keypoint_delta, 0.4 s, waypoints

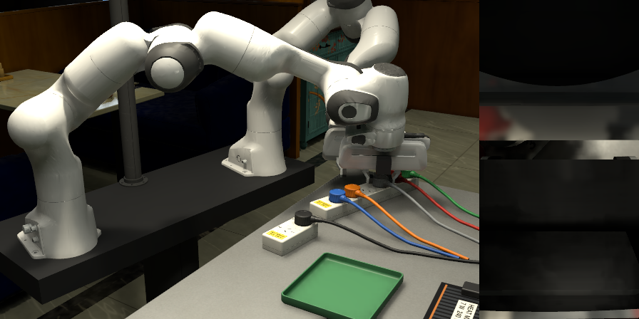R 326 537 1338, 3 98 21, 99 0 -14, 36. L 291 538 1379, -11 76 -64, -99 -2 15, 80. Camera 588, -1 34 94, 100 2 0

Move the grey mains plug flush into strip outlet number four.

R503489499508500499489500502 L503510499490495501499504502
